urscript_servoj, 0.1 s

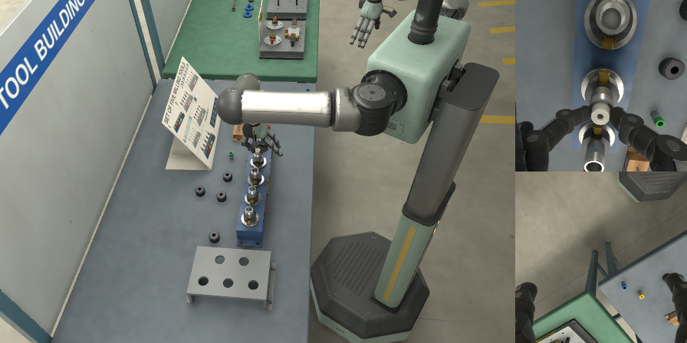R joints -5 118 2 128 -69 20 43, 373 -429 363, 0 0 -100, 0 100 0, 126, tips 0 -76 145, 23 101 130, 0 74 147, -23 101 130. L joints 91 34 -117 100 -63 -2 7, 498 175 149, -2 -3 -100, 85 52 -3, 14, tips 0 16 144, 23 -89 140, 0 -16 146, -23 -78 145. Torso joints 897. Base. Camera -229 1071 1346, 42 -51 -75, -81 -59 -5
servoj([-0.0864, 2.0641, 0.0315, 2.2268, -1.2061, 0.3449, 0.7510]) # right
rq_move(0) # right
set_thumb([0.000, -0.076, 0.145]) # right
set_index([0.023, 0.101, 0.130]) # right
set_middle([0.000, 0.074, 0.147]) # right
set_ring([-0.023, 0.101, 0.130]) # right
servoj([1.5948, 0.5953, -2.0390, 1.7528, -1.0932, -0.0335, 0.1169]) # left
rq_move(226) # left
set_thumb([0.000, 0.016, 0.144]) # left
set_index([0.023, -0.089, 0.140]) # left
set_middle([0.000, -0.016, 0.146]) # left
set_ring([-0.023, -0.078, 0.145]) # left
set_torso([0.897])
set_base([0.000, 0.000, 0.0000])

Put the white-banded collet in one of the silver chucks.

rq_move(11) # right
set_thumb([0.000, -0.069, 0.145]) # right
set_index([0.023, 0.102, 0.129]) # right
set_middle([0.000, 0.067, 0.147]) # right
set_ring([-0.023, 0.102, 0.129]) # right
servoj([1.5953, 0.5962, -2.0390, 1.7541, -1.0938, -0.0336, 0.1171]) # left
rq_move(255) # left
set_thumb([0.000, 0.015, 0.144]) # left
set_middle([0.000, -0.015, 0.146]) # left
set_base([0.000, 0.000, -0.0002])
